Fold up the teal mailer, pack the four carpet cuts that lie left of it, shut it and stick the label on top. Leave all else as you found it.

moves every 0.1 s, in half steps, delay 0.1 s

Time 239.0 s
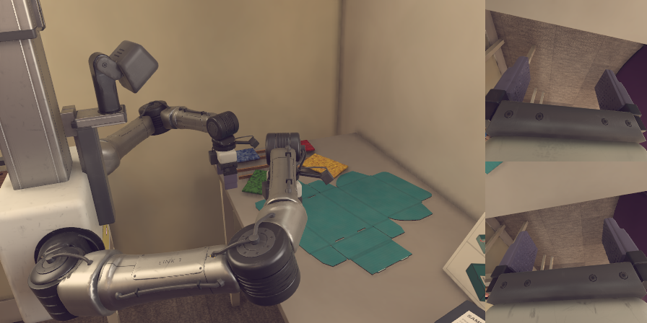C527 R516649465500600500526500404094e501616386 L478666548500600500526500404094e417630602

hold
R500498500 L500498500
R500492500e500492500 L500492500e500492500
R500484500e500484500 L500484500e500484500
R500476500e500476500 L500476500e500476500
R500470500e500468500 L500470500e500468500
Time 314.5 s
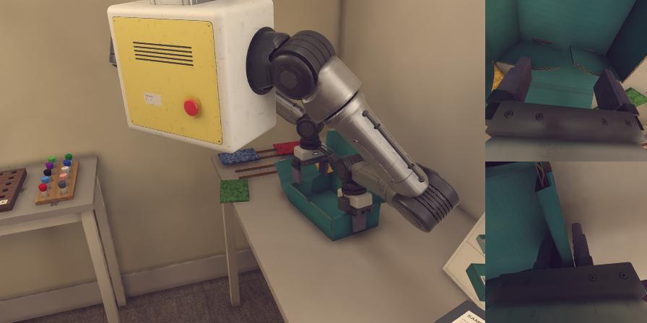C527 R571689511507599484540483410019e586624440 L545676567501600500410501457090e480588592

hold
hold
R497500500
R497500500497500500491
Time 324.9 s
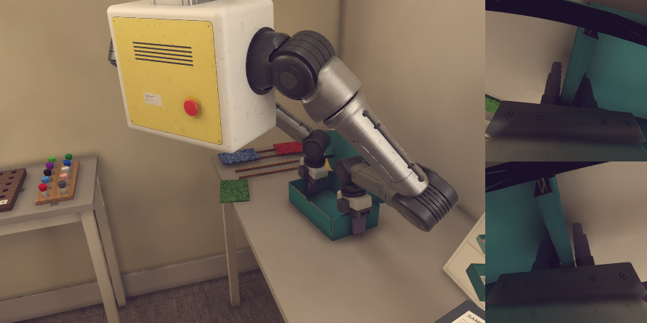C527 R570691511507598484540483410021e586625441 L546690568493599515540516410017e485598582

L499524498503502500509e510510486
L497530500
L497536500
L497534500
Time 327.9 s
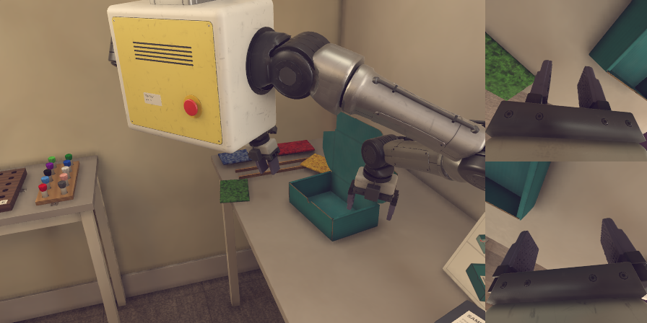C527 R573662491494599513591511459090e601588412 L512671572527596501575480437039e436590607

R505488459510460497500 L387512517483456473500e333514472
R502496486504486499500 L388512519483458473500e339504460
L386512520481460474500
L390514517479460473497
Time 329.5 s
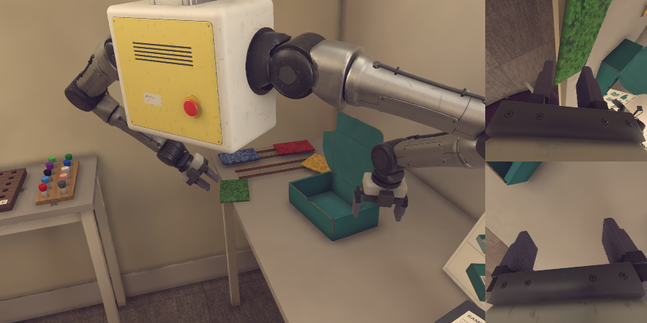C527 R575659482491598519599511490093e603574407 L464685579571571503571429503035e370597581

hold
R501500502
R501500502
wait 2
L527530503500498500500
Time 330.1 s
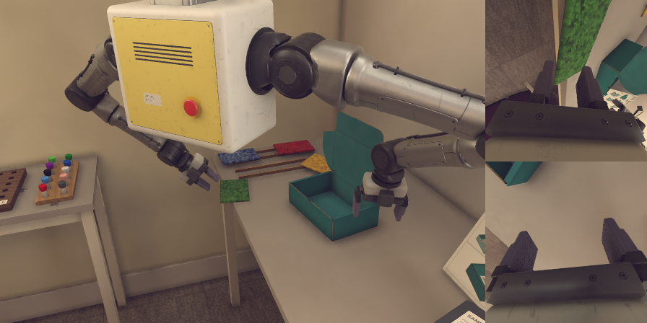C527 R575659483491598519599511490093e603574407 L464685579571571503571429503035e370597581

L552556507
L554550503
L533528501
L514514502
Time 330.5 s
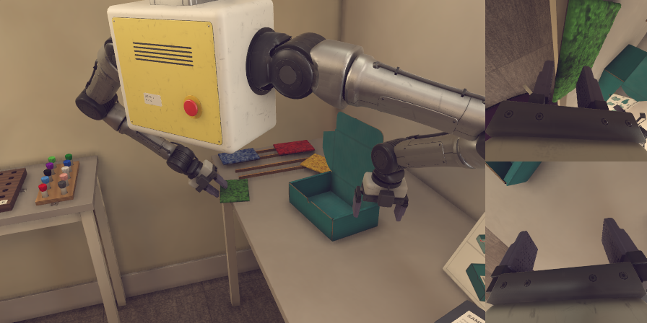C527 R575659482492598519599510490093e603574407 L472693580571570503570429503035e378606582

L514504502
L513502501
L507504500
L500506500
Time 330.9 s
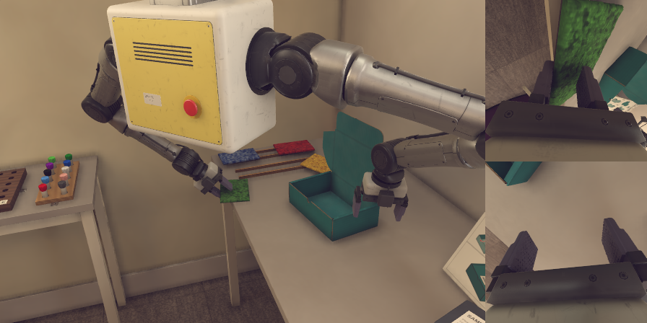C527 R575659483492598519599511490093e603574407 L475694580571571504570429503035e381608582

hold
hold
L502498499500500500465
hold
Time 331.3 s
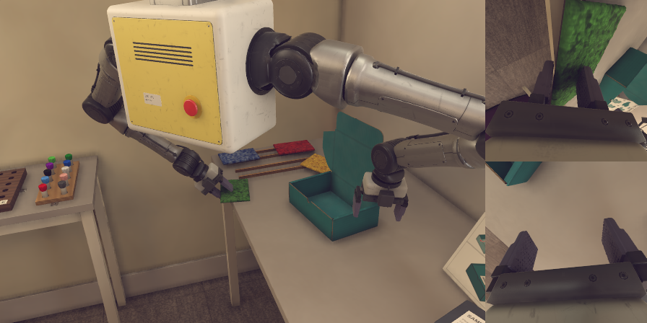C527 R575659483491598519599511490093e603574407 L475695580571571504571429503035e381608582

hold
hold
hold
hold
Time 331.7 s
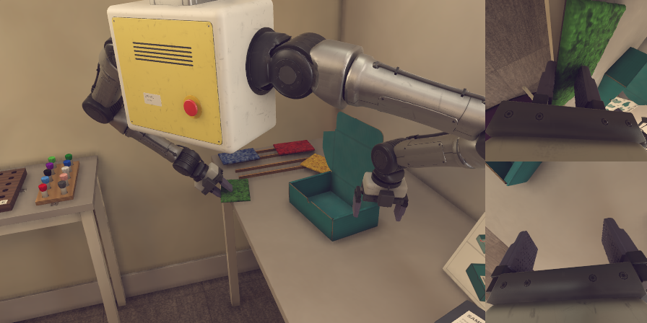C527 R575659483491598519599511490093e603574407 L475695580571571504570429503029e381608582

L500500500
L506480501
L513456501
L516440501
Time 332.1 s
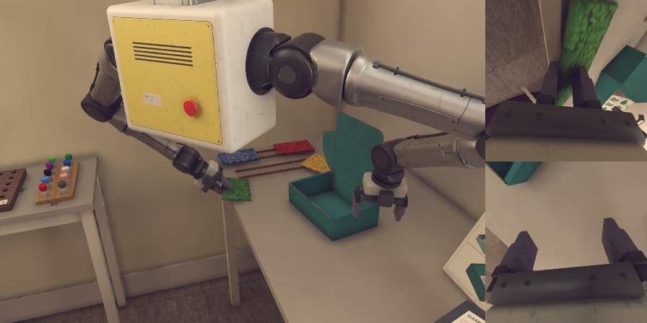C527 R575660483491598519599511490093e603574407 L476692580572570504570428503023e381607582

L517428500
L513422501e500448534
L510422500
L507448503
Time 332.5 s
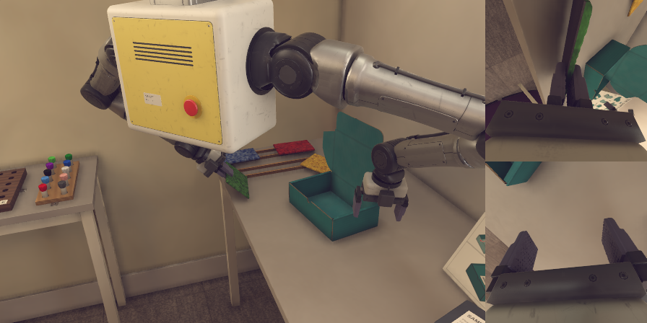C527 R575659483491598519599511490093e603574407 L479678580571570504570429503007e380598588

L504480499
hold
hold
L520454490498496501500
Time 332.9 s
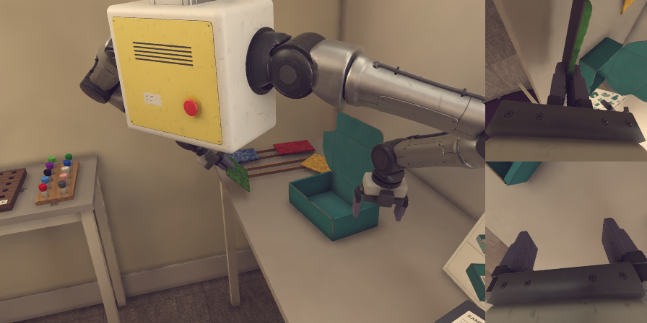C527 R575659482491598519599511490093e603574407 L480671580571571504571429503007e380594591

L541410478498494501500
L554396469500494503500e527482527
L559410465500494503500e545496529
L570432460498492504500
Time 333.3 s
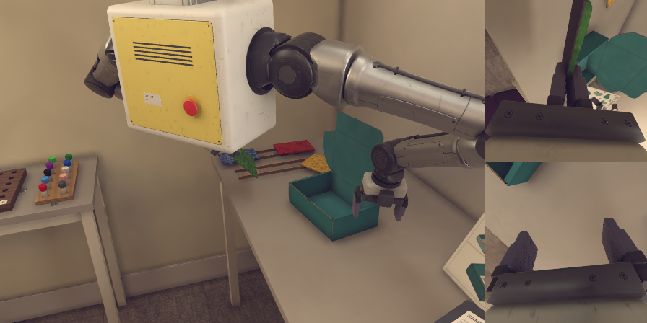C527 R575660483491598519599511490093e603574407 L487657576569572506572430506007e382591594

L581454455498490504500
L592480447498488504500e611562511
L599498442499488506500e629570501
L605510440499488506500e638572487
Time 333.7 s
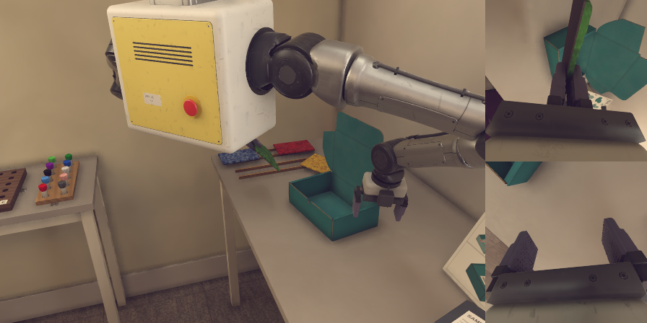C527 R575659483492598519599511490093e603574407 L506646565566575510573433513007e400599598

L605512440499486506500e639568474
L605512440500486503500e636560464
L603514438500486503500e634550454
R500500500 L603514438501486504500e629542443
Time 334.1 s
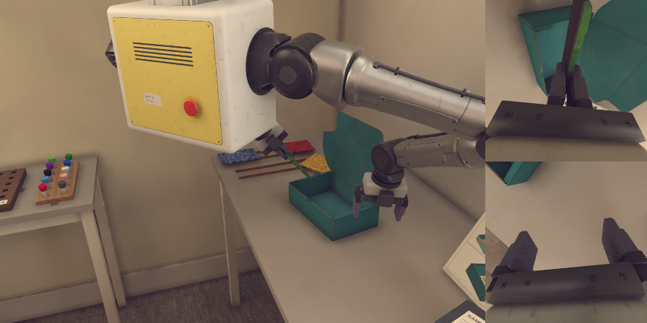C527 R575660483492598519599511490093e603574407 L525649554562577516574436520007e430613594

L605514440499486506500e615552420
L600518444498488504500
L592526449500488503500
L578542464500490503500
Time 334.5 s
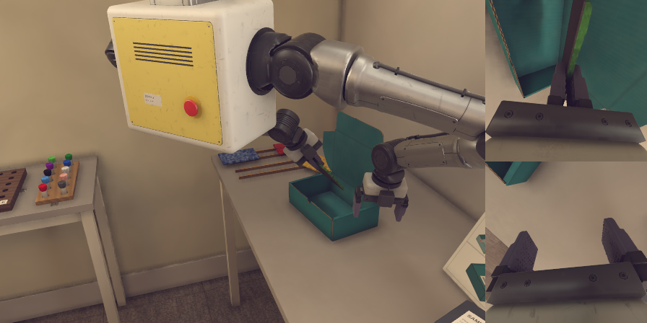C527 R575660482492598519599511490093e603574407 L550653540557579522574439529007e454623579

L564560476498494504500e553510450
L547578493498498504500e533508464
L533588506498500504500e520510469
L520578510500500503500e509510474
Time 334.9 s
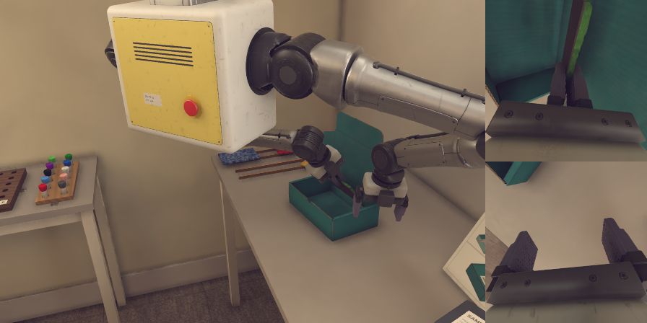C527 R575660483492598519599511490093e603574407 L563666536553582523575442533007e467626567

L511556509500500500521e506506484
L505530507
hold
hold
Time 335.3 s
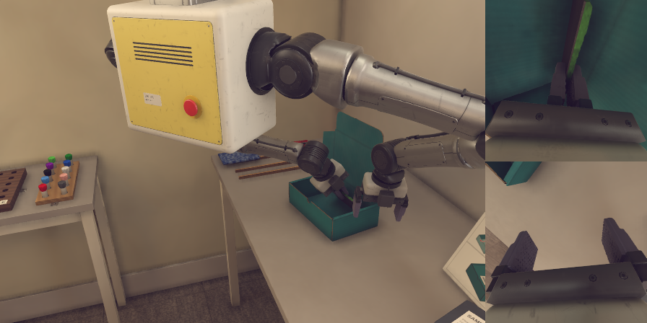C527 R575660483491598519599511490093e603574407 L566676537553582523575443533007e469628563

hold
hold
hold
hold
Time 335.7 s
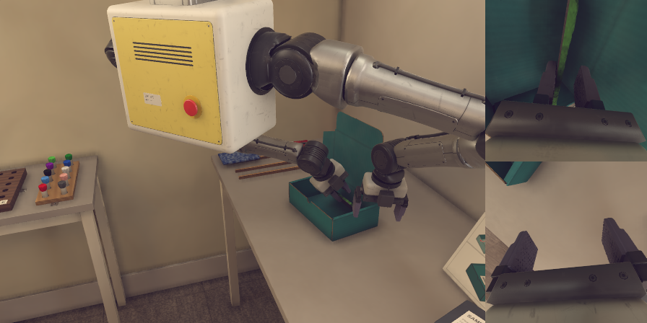C527 R575660483491598519599511490093e603574407 L565676537553582523575442533028e469628563

hold
L497504500502500496500e493508493
L493508497502500496512e483516487
L487520495498500501500
L485532493496500508527
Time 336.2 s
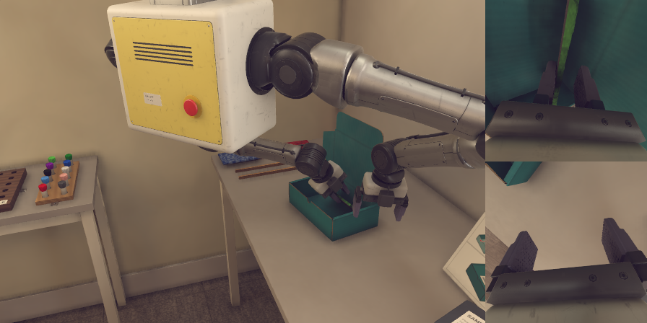C527 R575660482491598519599511490093e603574407 L564678537554581524574441533028e467629562

L487540495493500517500
L492540496492500523540
L499538498490500524500
L502532499489500523526e527490490
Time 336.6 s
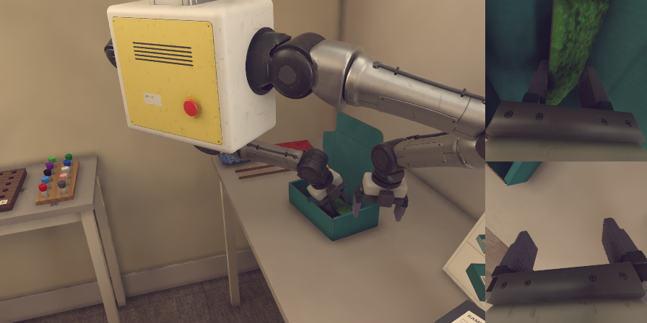C527 R575660483492598519599511490093e603574407 L562686536543588519581453536048e467630559

L497522500489500523500e527488496
L493504497491500521503e522488499
L493462497491500521500
L495420496491500521490
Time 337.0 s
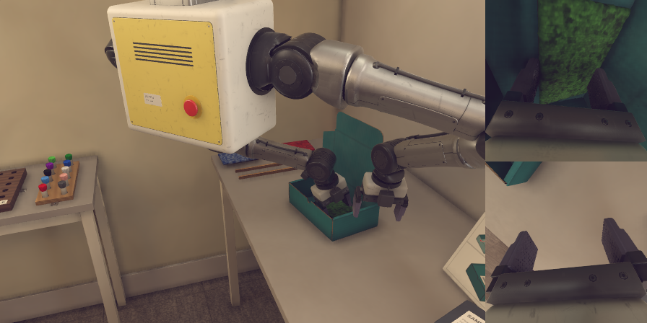C527 R575660483491598519599511490093e603574407 L561689536528595512587469539070e473628558

L497398500491500521500e526468526
L497402500491500521500e527466525
L499438498
L499476498
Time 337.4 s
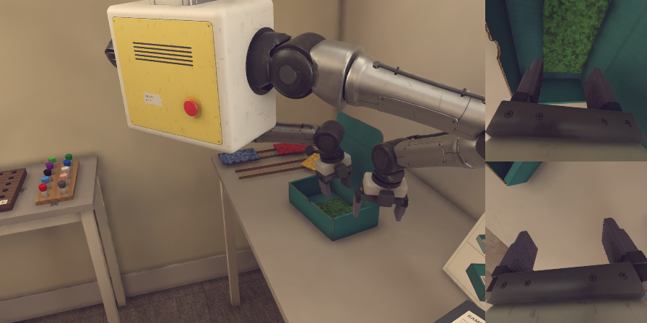C527 R575659483492598519599511490093e603574407 L560671535515599506590484540060e477623562

L497498500500500503500
hold
hold
hold
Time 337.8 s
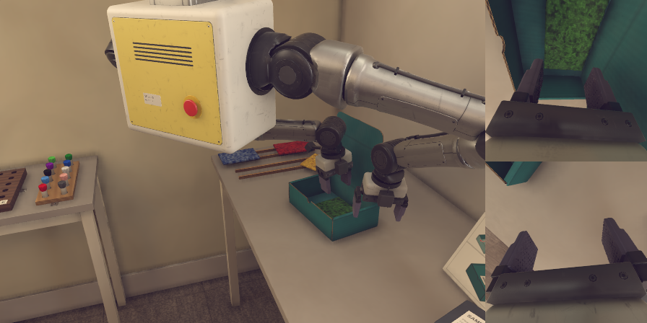C527 R575660483491598519599511490093e603574407 L560668535512599505591487540060e478622563

hold
L498500501 B500500499
L493500505500498500500 B501499497
L486500508500496500500 B503497493
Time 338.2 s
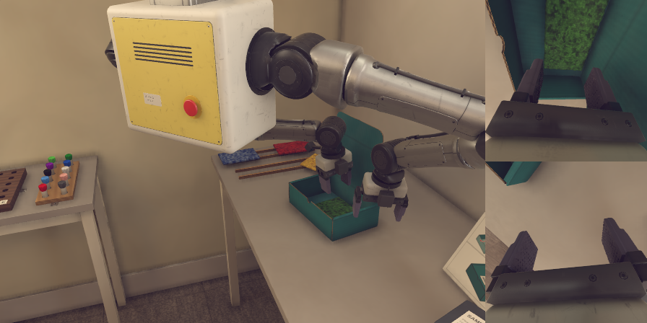C527 R575660482492598519599511490093e603574407 L560668535512599506591487540060e478622563

L480500510500496500500 B505496490
L475500510500494500500 B507495486
L469500515500494500500 B507494483
L464500516500492500500 B508493481
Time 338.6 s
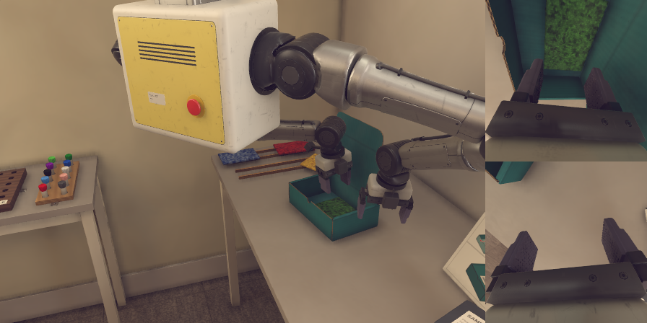C527 R577660480492598520599511487093e604574404 L560668536512599506591486540060e479623565

L462500515500492500500 B509493480
L460500519500492500500e463508524 B510492478
L458500520500492500500e461506525 B511492478
L457502516500492500500e461508521 B511493478
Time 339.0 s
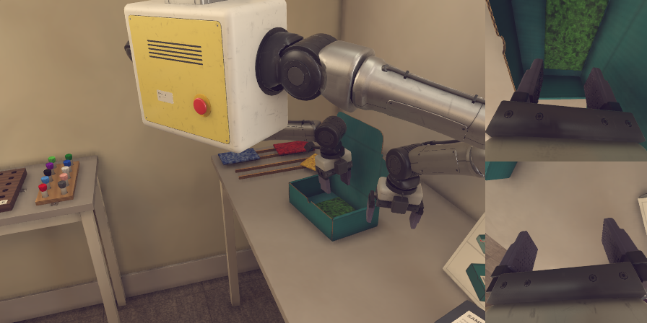C527 R582660475493598520598511481093e603574397 L560668535513599506591486540060e482625570

L460502516500492500500e463510517 B510493478
L462500515500492500500e466508514 B509493479
L465500510500492500500e470506514 B509494482
L471500511500494500500 B508495485
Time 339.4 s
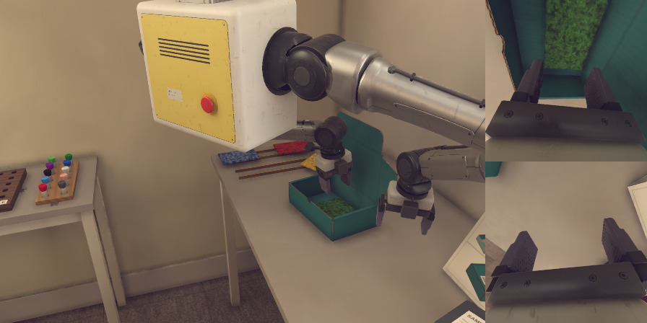C527 R586660470494598520596511475093e603574391 L560668535513599506591486540060e485627576

L477502512500494500500 B507496487
L482500506 B505498490
L490500503 B503499494
L495500503
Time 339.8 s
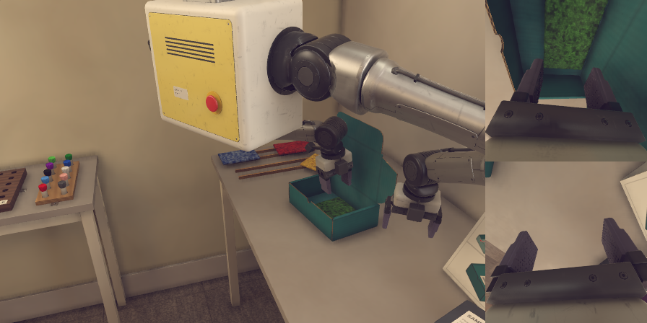C527 R589659466495598521595511471093e603574387 L560668535513599505591486539060e487628579

hold
hold
R470514531500488500500 L475496545498518497497
R442530563500478500500 L450492592494536495495
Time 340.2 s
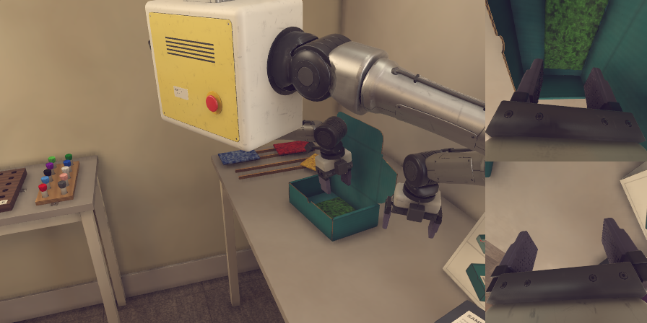C527 R589660466495598521595511471093e602574387 L560668535513599505591486539060e487628579

R421538586500474500500 L433490619493544493500e401454603
R430534577500476500500 L435490615493546490500e398444595
R461518542500484500500 L442492605492546489500e398442580
R488506514 L442492605493544487495e398438568
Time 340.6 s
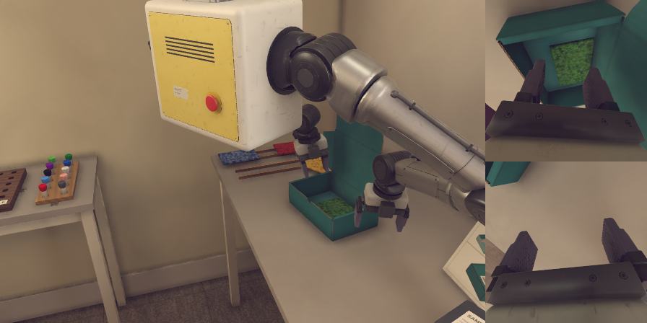C527 R575667482492598520599511489093e599597396 L547666559520598495598480508055e468620598

L440490609495542486500e400434559
L443490610495542486500
L454496611497542485500
L471500611498540484496
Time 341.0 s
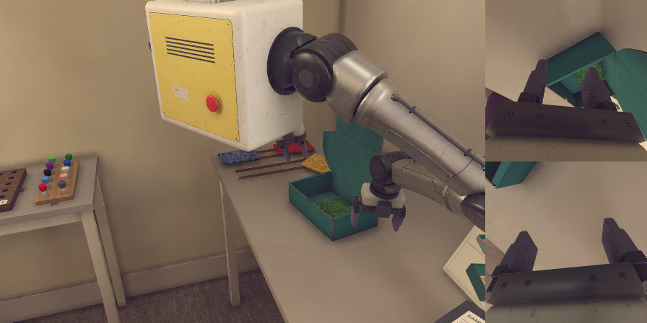C527 R574667483491598519599511490093e599600398 L535664582526595484593471479050e447606610

L493506611500536486500
L516510612500534486500
L536516612501530487500
L547522611501528487497
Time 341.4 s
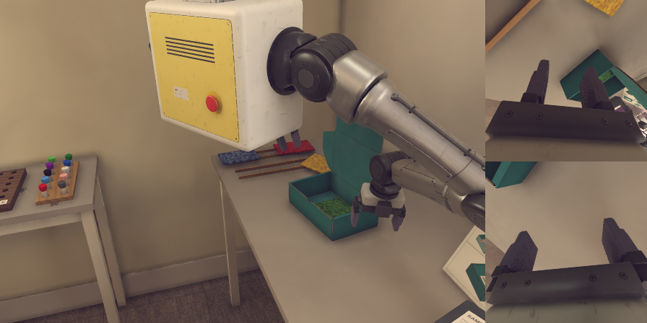C527 R574667483491598519599511490093e599600398 L534665603531592476583462459046e441599614

L549528600500526486500
L546536585496522483500
L537548559492516481500
L530556535492512481500
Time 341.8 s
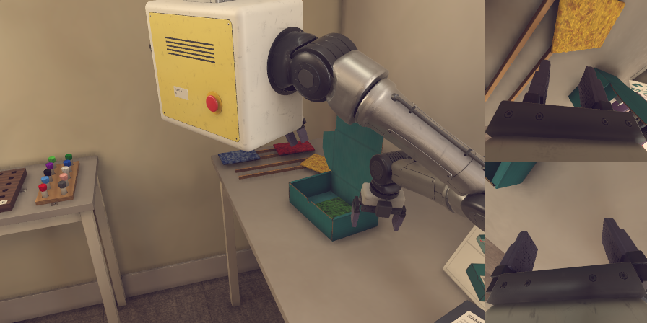C527 R574667483491598519599511490093e599600398 L544672627537587467567451445043e455602613

L517542513493506487500
hold
hold
hold
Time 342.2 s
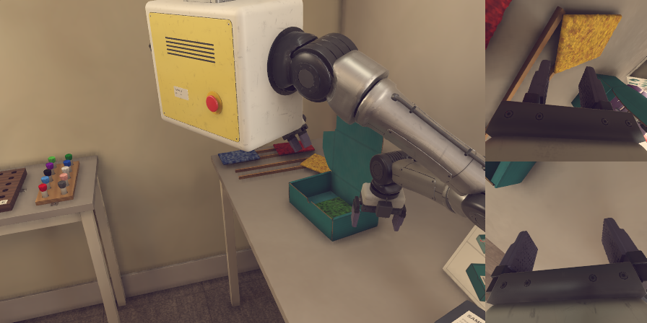C527 R574667483491598519599511490093e599600398 L547679630542583462561444445043e464608609

hold
hold
L502500499
R502500499 L503500498
hold
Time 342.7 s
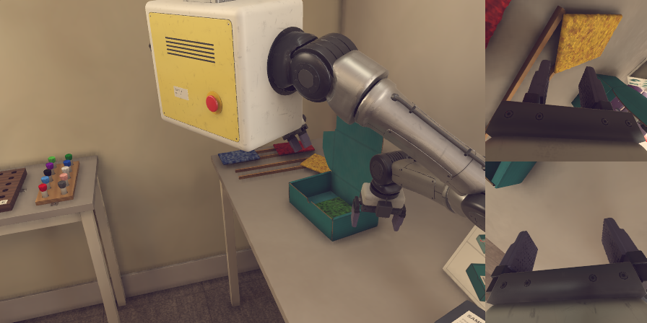C527 R574667483491598519599511490093e599600398 L547679629542583462562444445043e464608609

hold
hold
hold
L514534482
L527566469
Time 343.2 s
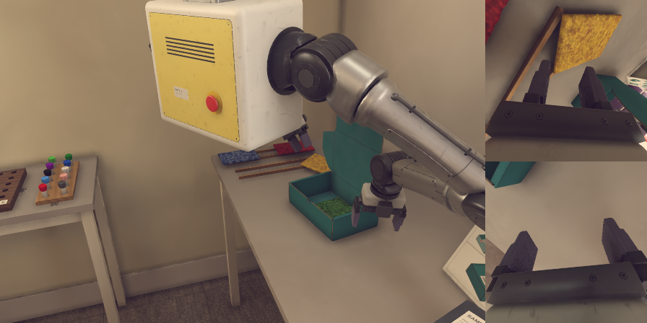C527 R575667482491598519599511490093e599600398 L548679629542583462562444445043e464608609

R500500497 L528564467
L519536482
L511514492
L509504491
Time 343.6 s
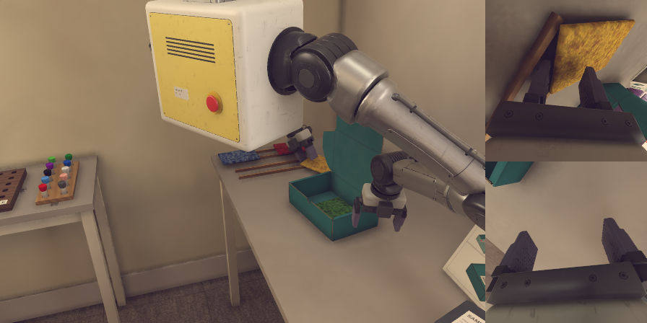C527 R575667482491598519599511490093e599600397 L553690624542583462561444445043e472613603

L510506490
L510508490
L509508491499500498460
L509508491499500498460e507498500
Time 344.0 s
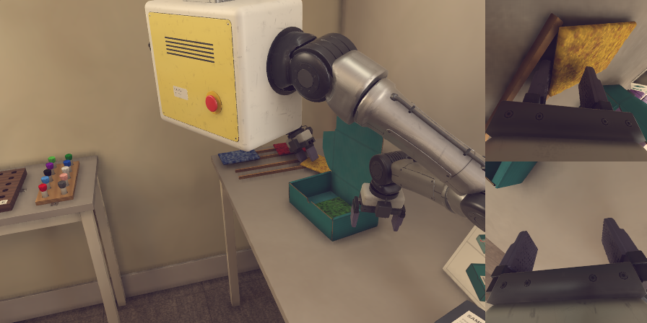C527 R574667483491598519599511490093e599600398 L553690623541583463562445444042e473613603

L509508491499502498460
hold
hold
hold
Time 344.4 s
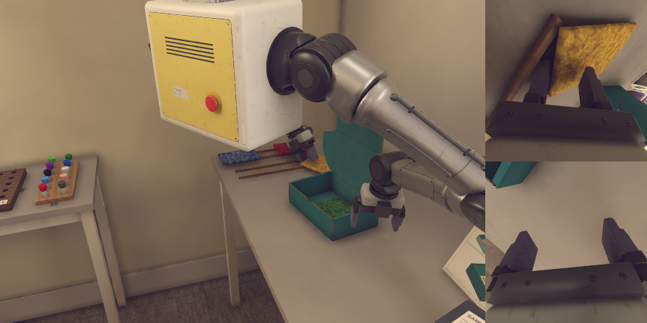C527 R574667483491598519599511490093e599600398 L553690623541584464563445444042e473612603

hold
L509502491499500498465
L504500495499500498500
hold
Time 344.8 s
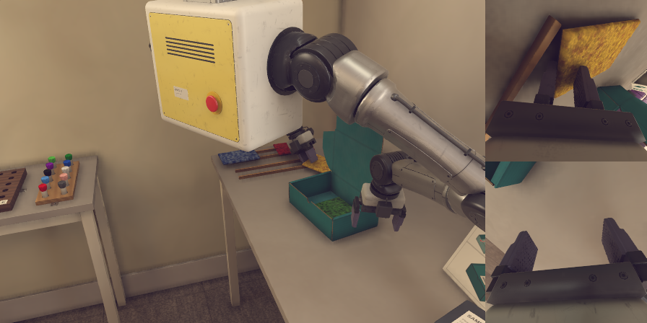C527 R574667483491598519599511490093e599600397 L554691623541583463562445444026e474613603

L505496494
L509474489
L514448485
L518426480
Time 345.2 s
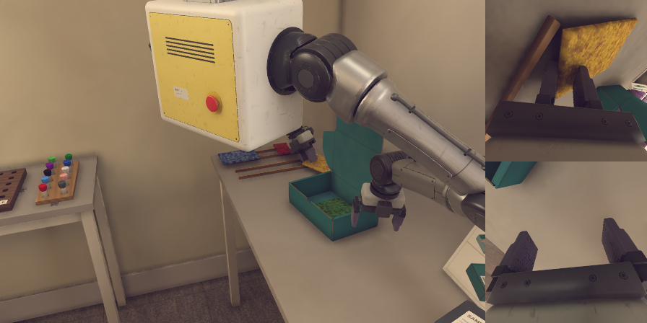C527 R574667483491598519599511490093e599600397 L554690623542583463561445444024e473613604

L509426491
L504420495
L502414496
L507408495e478456531
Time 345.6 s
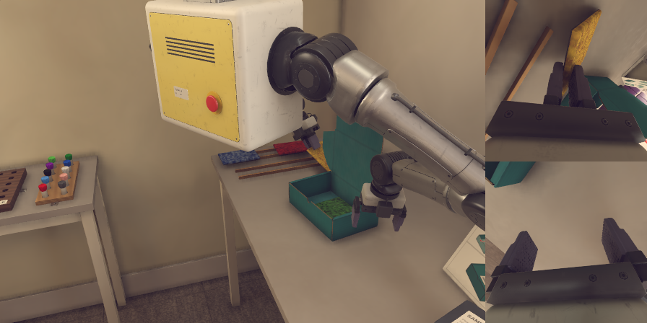C527 R574667482491598519599511490093e599600397 L557674620542583462561444445011e466607609

L505414497
L503446498
L502480499
L500498497
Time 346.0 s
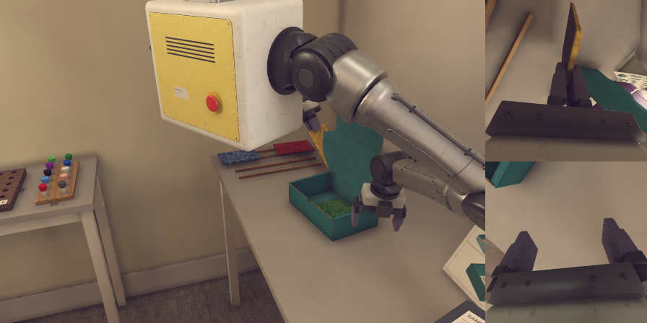C527 R574667483491598519599511490093e599600397 L558657619542583463562444444007e462599614

hold
L493496497
L461484473500502500500
L424470446499504498500
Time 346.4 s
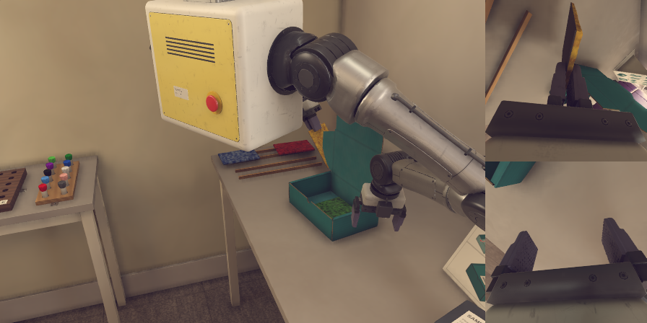C527 R574667482491598519599511490093e599600397 L558657619541583463562444444007e462599614

L402462432497504500500
L402460432497504500500e395468508
L406458430497506500500e402462504
L406458430497506500500e406460499
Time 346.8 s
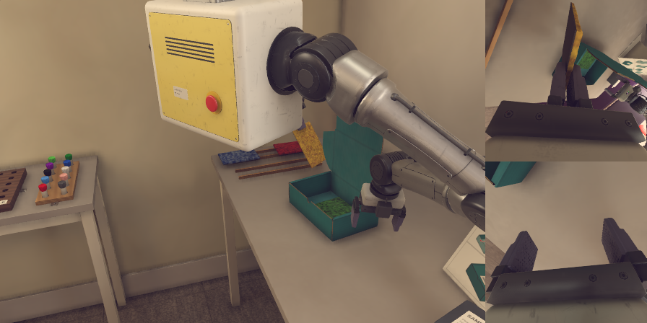C527 R574667482491598519599511490093e599600398 L540649606541583461560444443007e441595617

L403460429497506500500
L410462432497506500500
L433468430497508500500
L463476428497510500500
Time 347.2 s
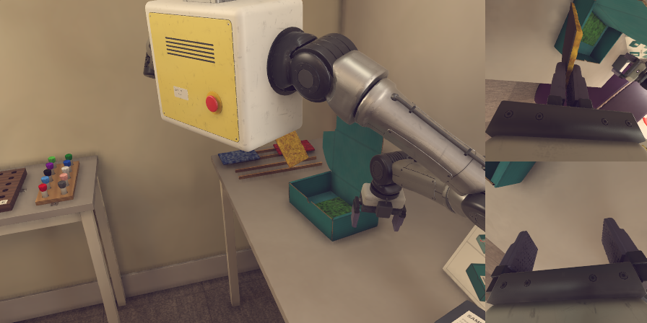C527 R574667482491598519599511490093e599600397 L520641592540582459557443441007e422586615

L504488426496514498500
L539498428496516498500
L571508427493518497500
L591512428495520496500e611558504
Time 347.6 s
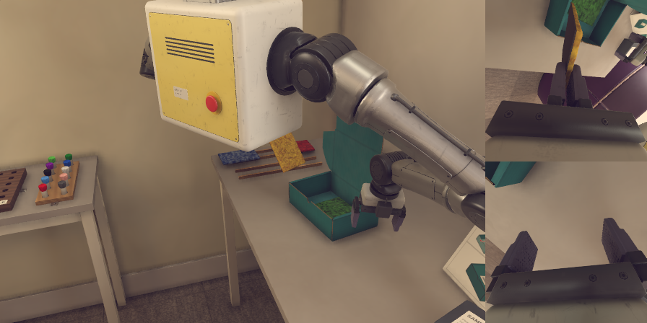C527 R574667482491598519599511490093e599600398 L519638576536581454551441437007e423588615

L600514426495520496500e623556496
L600516426494520495500e621552487
L594520428494518495500
L588526430494516495500
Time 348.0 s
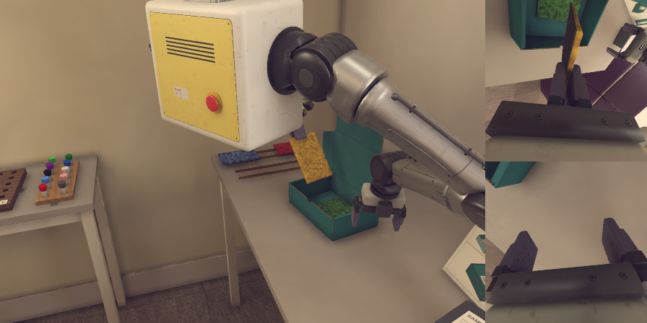C527 R574667483491598519599511490093e599600398 L537640563531578446542438434007e448600614

L575536439497514495500
L558552447499510498500
L539572458502506499500
L524584465503502500500
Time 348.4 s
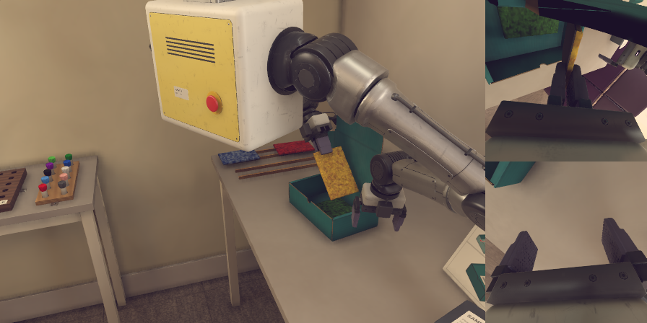C527 R575667482491598519599511490093e599600398 L555649547526575440531434431007e468609607

L511574475503500500500
L506552484503500500521
L501528494
hold
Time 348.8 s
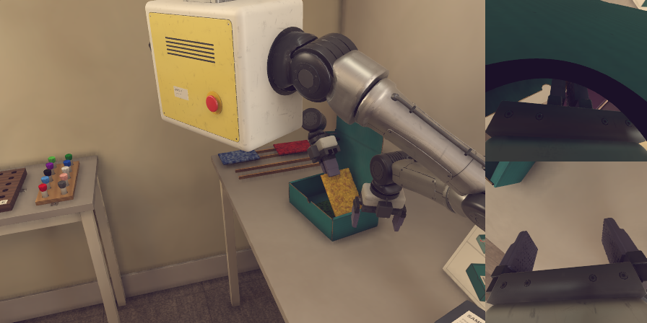C527 R574667482491598519599511490093e599600398 L559664541525577441530436430007e473616600

hold
hold
hold
L500502500
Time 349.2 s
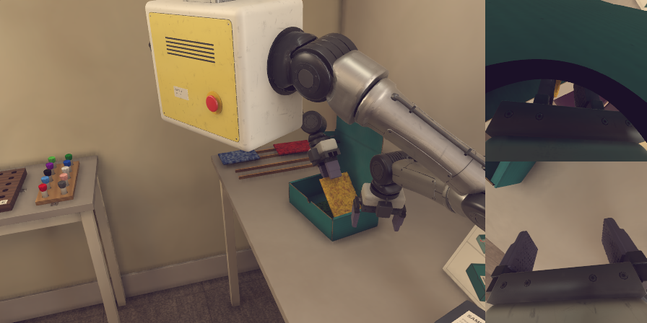C527 R574667482491598519599511490093e599600398 L559665541525577441530436429027e473617600

L500508503496498498500
L497518507496498498512
L493534515508500504500e504496502
L491546521524502510527e517490503
